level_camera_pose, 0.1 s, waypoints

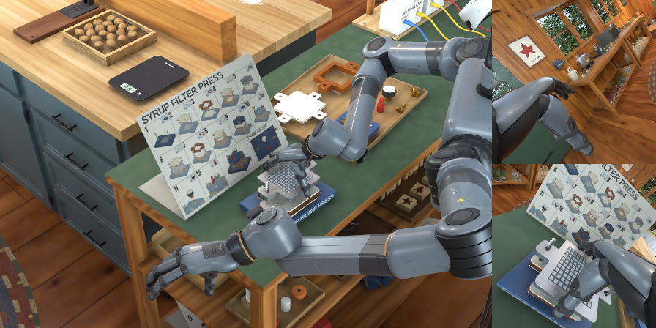R 85 1209 1342, 0 100 -3, -71 2 70, 96, tips 21 -13 122, 31 124 113, 6 120 117, -19 120 115. L -150 1025 848, -44 89 -10, 88 45 16, 96, tips 17 13 122, 29 -106 123, 6 -107 125, -18 -107 121. Base. Camera 1294, -2 65 76, 100 3 0
R521802586500600497429502570096t500500500i500500500m500500500r500500500 L462756462456589490588545516096t500500500i500500500m500500500r500500500 B500500500

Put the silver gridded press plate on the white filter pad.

R521808585499600498429501570096t497535505i499485507m501481504r502485505 L462756462455589491588546516096
